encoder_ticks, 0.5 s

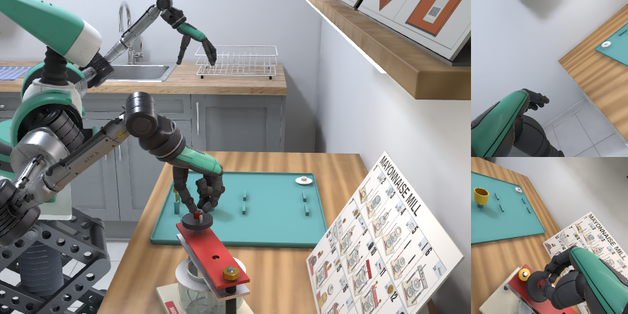R joints 131 117 -82 101 102 -94 -27, 306 -568 207, 1 0 -100, 97 26 1, 6, tips 16 38 123, 24 58 125, 5 59 124, -10 41 63, -21 40 55. L joints 95 67 -42 86 86 -96 -3, 529 394 293, 0 1 -100, -94 34 1, 96, tips 15 12 123, 21 -106 124, 4 -106 125, -13 -107 122, -28 -104 102. Torso joints 203. Base. Camera 105 -1459 640, 28 90 -35, 96 -29 0
3537,3377,1113,3200,3207,973,1741,6,16,38,123,24,58,125,5,59,124,-10,41,63,-21,40,55,3133,2808,1565,3026,3025,954,2012,96,15,12,123,21,-106,124,4,-106,125,-13,-107,122,-28,-104,102,203,0,0,2048

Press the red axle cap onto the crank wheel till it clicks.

3532,3386,1103,3207,3207,988,1736,23,15,28,125,24,65,125,6,66,126,-10,41,66,-21,39,59,3132,2808,1564,3026,3025,954,2012,96,15,12,123,21,-106,124,4,-106,125,-13,-107,122,-28,-104,102,204,0,0,2048
